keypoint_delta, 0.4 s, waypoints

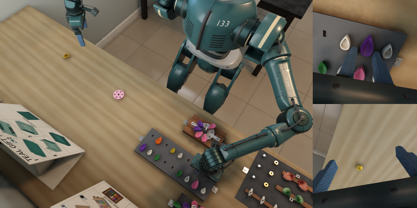R -329 745 795, -1 100 -1, 7 -1 -100, 110. L 191 929 207, 0 100 0, 81 0 -59, 29. Base. Camera 962, 1 87 50, 100 -1 0

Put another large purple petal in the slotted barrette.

R500500500 L500503500 B500500500
